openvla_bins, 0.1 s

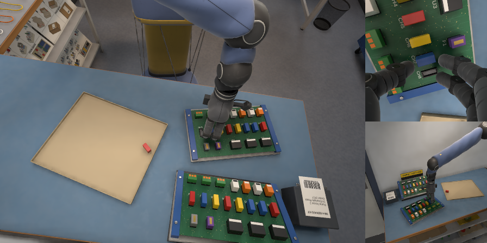R 99 16 655, -7 51 86, -20 84 -51, 34, tips 0 -29 176, 15 28 178, -15 27 178. Camera 657, 9 -43 -90

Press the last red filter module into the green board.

127 125 120 128 130 133 64 128 128 128 128 128 128 128 128 128
